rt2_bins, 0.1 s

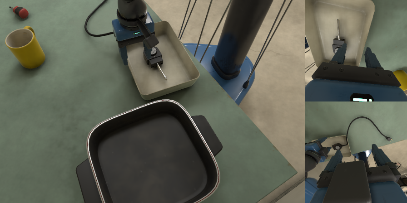R 499 26 1058, 0 0 -100, 0 -100 0, 94. L 481 222 878, 0 0 -100, 100 -6 0, 57. Camera 615 664 1403, -19 -47 -86, -92 39 -1

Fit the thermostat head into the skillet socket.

0 128 128 128 128 128 128 0 116 122 128 128 128 132 69
